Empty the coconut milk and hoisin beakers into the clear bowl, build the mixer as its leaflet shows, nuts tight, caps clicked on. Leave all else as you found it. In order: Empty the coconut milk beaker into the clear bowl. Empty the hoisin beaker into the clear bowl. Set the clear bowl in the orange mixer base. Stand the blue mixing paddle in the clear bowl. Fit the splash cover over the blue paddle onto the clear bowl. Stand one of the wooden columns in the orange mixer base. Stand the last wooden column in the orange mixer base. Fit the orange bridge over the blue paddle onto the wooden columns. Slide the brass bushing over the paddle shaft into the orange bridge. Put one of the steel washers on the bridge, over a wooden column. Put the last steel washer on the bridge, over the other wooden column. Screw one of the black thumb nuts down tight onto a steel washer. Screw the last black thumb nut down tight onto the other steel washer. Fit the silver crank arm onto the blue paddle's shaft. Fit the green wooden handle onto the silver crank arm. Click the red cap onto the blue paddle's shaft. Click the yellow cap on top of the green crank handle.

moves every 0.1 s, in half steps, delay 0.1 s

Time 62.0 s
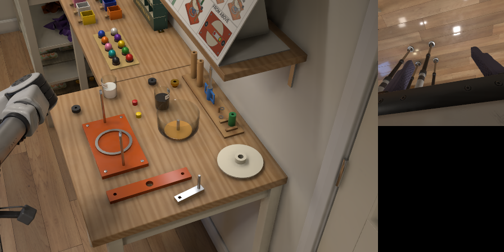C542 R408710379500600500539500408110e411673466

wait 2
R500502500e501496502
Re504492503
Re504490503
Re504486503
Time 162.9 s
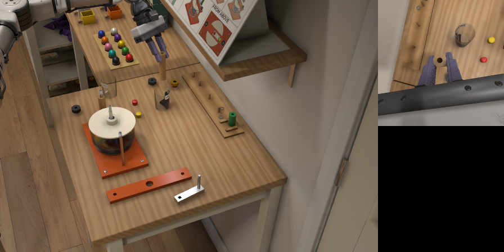C542 R479724577541582460429501429020e373677568

R419476421498520501500
R436470411500520500500
R453466403500520500500
R468462398498520501500
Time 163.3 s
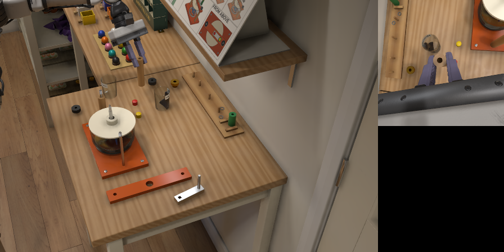C542 R463719561535582455420501440020e356673566

R481460393498518501500
R491460391498516501500
R498460392498516501500e508476498
R500460391498516501500e516482501
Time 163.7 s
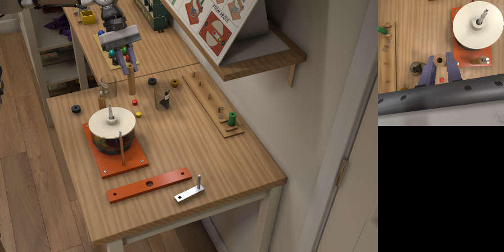C542 R459710539529582451414501450020e351668564

R500462391500516500500
R498462392500516500500
R496462391497516499500
R496464391497516499500
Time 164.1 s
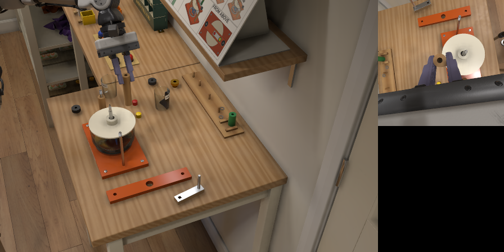C542 R458702516523582448408501460020e356662564

R494466392500516500500
R492468397500516500500
R492474406498516501500e547482500
R493486427498512501500
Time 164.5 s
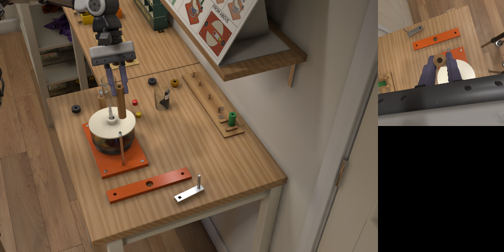C542 R456695494517582446404501471020e363655563

R497500448500508500500
R497512470499506498500
R498518487
hold
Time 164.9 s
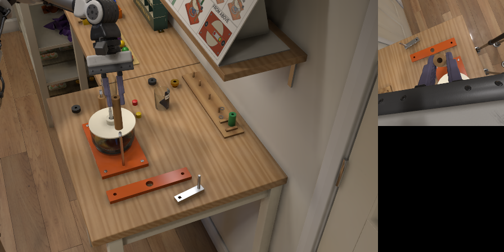C542 R455696484514582444403501477020e370654563

R500504500
hold
hold
R500504504
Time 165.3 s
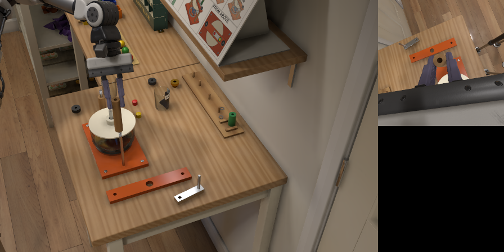C542 R455697484514582444403501477020e370654563

R502508508
R503510510
R502510508
R500508504
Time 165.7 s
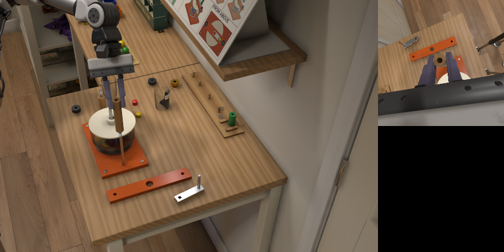C542 R455699485514582444403501477020e370655564

R501508502
R500508500499500503500
R500512500
R500516500500500500500
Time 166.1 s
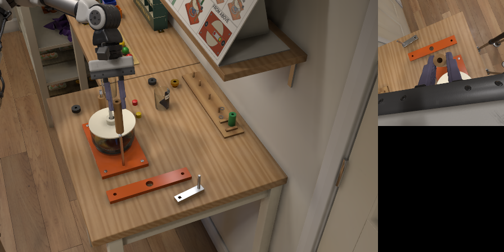C542 R456700486513582444403500477020e370656564

R500522500
R500522500
R500518500
R500510500
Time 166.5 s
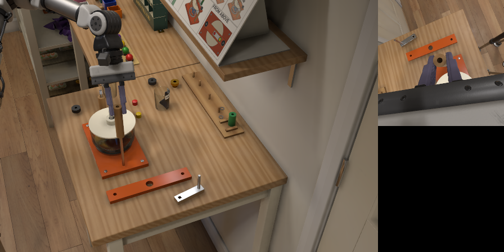C542 R456705486513582444403500477020e370657564

hold
hold
R500512500
R501530502
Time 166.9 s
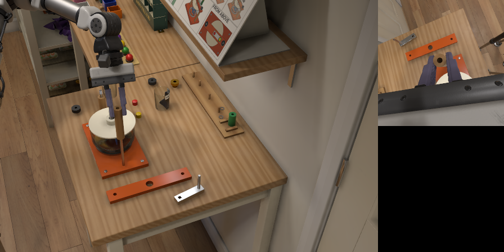C542 R456706486513582444403500477020e370658565

R501552502e504526507
R501568502
R501578502
R501578502502498499500
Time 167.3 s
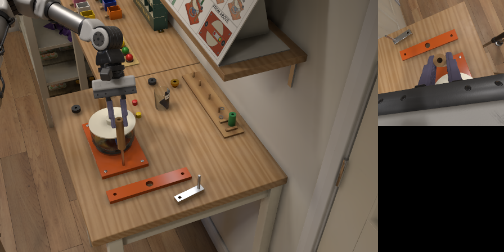C542 R456717486513581443403500477020e371662566

R501570502
R502560504
R502542504
R502526504
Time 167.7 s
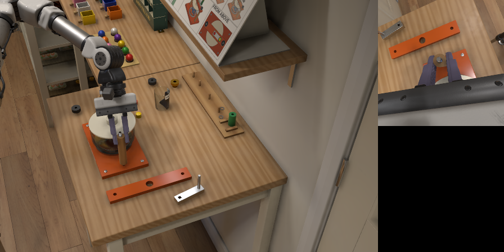C542 R455731485514582444403500477020e372667567

R502512504
hold
hold
R502506504501500502518
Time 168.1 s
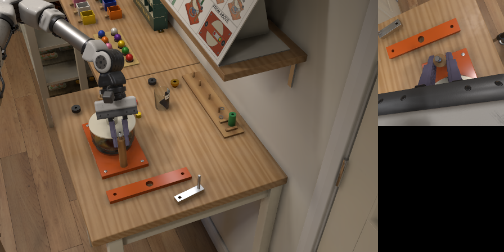C542 R455733485514581444403500477020e373668567

hold
hold
hold
hold
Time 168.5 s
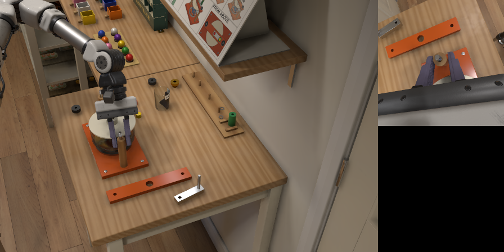C542 R456734486513582444403500477034e373668567

hold
hold
hold
hold
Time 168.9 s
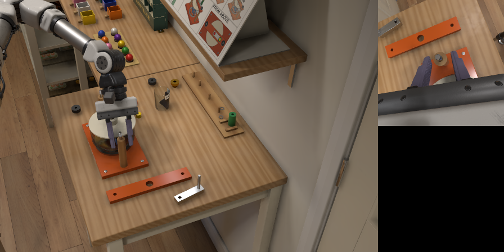C542 R456734486513582444403500477038e373668567

R500488500
R499472498e493494499
R499452498e490486498
R499438498500500500514e491478495
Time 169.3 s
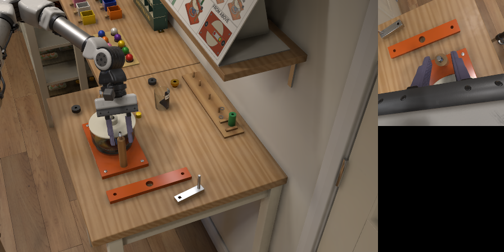C542 R456730486513582444403500477038e373667567

R500438496502506499500e504472494
R500452487505514502500e524478495
R503474474510528502500
R506492466516538501500
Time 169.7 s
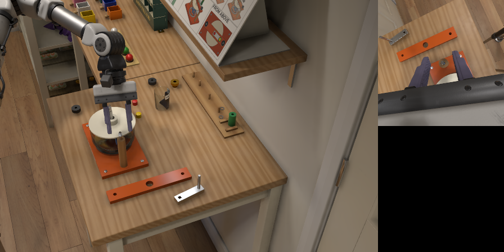C542 R455718484509584446401500483050e374662566

R508502461521544501500
R509508460522548500500
R514516464521550498500
R517526472520550495500
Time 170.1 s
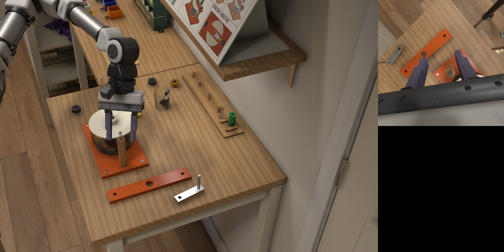C542 R457719476493591458401500517052e392657562

R523538478521552492500
R525548483522552491500
R530556488522554489500
R534562492520554486500
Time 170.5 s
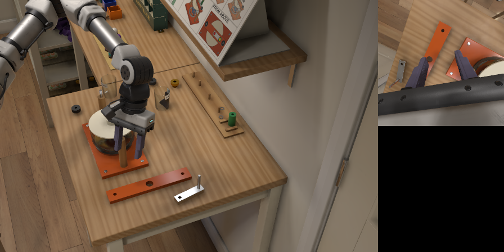C542 R462728472486596477415500552052e411656555

R538566495518554482500
R541568498517556480500
R539564499515552481500
R536556500514546482500e535524481
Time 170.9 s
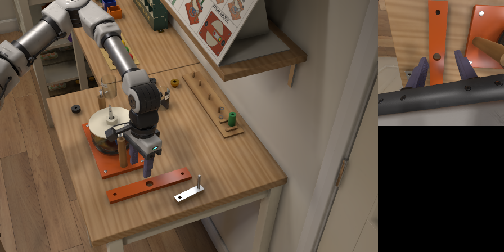C542 R470742471492599494443500582052e424659547

R525542501508534485500
R516526501505520491500
R506512499502510495500
hold
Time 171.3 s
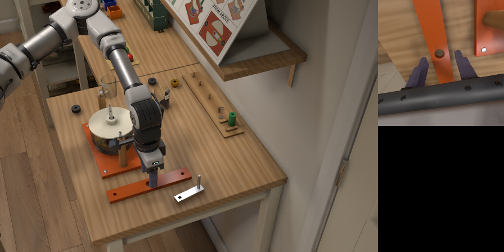C542 R475750471500600500461500592052e430663544

R500500500500500500500
hold
hold
R499512498
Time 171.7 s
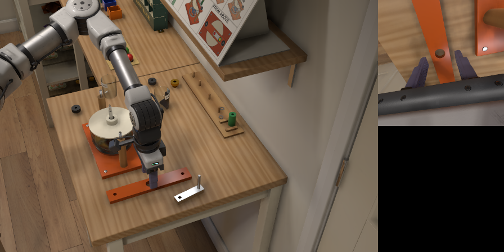C542 R475750471500600500462500593052e430663544

R498526496
R499530498
R500526500
R500516500
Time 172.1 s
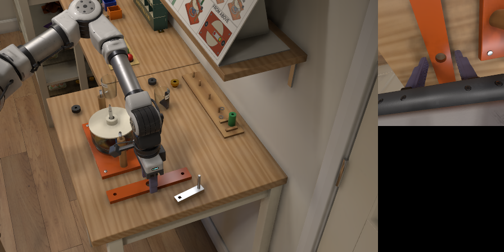C542 R475755470500600500462500593052e431665544

hold
hold
R500498500500500500460
R500500500500500500460
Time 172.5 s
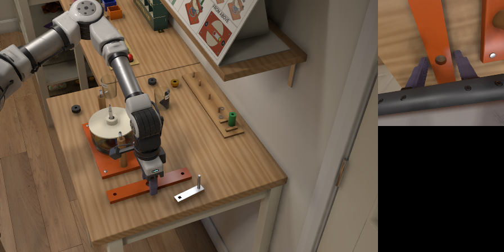C542 R475756470500600500462500593052e432666544

R500502500500500500460
R500502500500500500460
R500502500500500500490
R500502500500500500490
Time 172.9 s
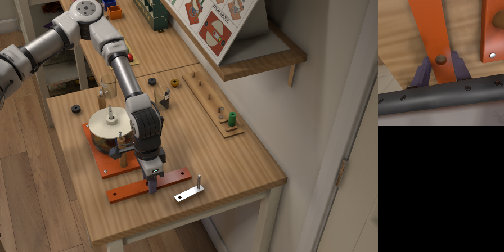C542 R475756470500600500462500593039e432666544

R500502500500500500490
hold
hold
hold
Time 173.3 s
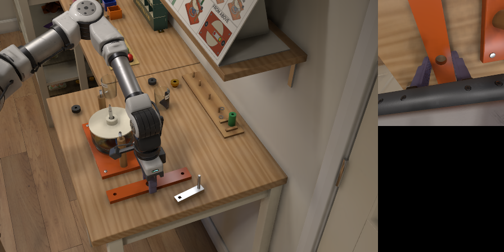C542 R475756470500600500462500593039e432666544

hold
R498490501
R496474500500504500500
R488448499500516500500
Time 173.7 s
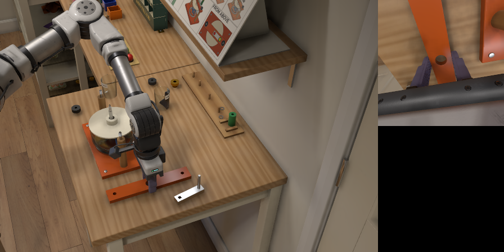C542 R474755470500600500462500593039e431666544

R479426502500528500500
R469408504500540500500
R464402504500546500500
R462402505500548500500
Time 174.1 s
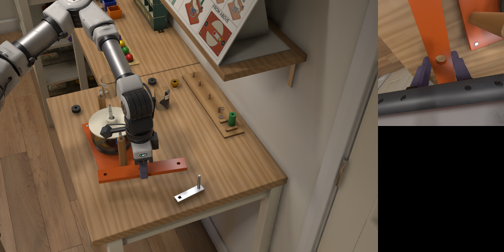C542 R469739471501600500485500599039e426658546

R466408508501548502500e462488523
R470420512501548502500e472516525
R474434519499548503500e470518526
R479446526500548500500e467508523
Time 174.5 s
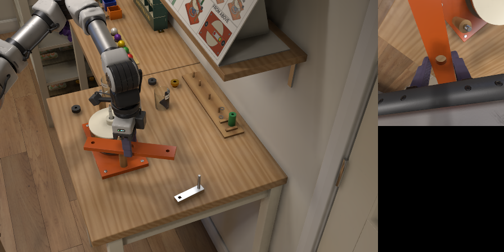C542 R463721473501600500520500598039e418655550

R484454530500548500500
R486464536501548502500
R488472544501548502500
R492480551500548500500e453508523
